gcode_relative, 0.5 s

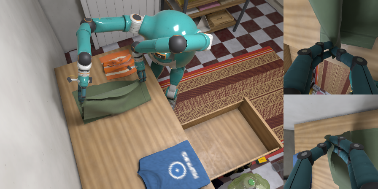R 706 -275 1081, 60 6 -79, -57 -67 -48, 0, tips 0 -6 146, 12 5 147, -12 5 148. L 367 -63 932, 34 26 -90, -58 -70 -42, 0, tips 0 9 145, 12 -4 146, -12 -5 145. Base. Camera 1084 284 2103, -45 -22 -86, -40 92 -2

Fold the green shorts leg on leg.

G4 P0
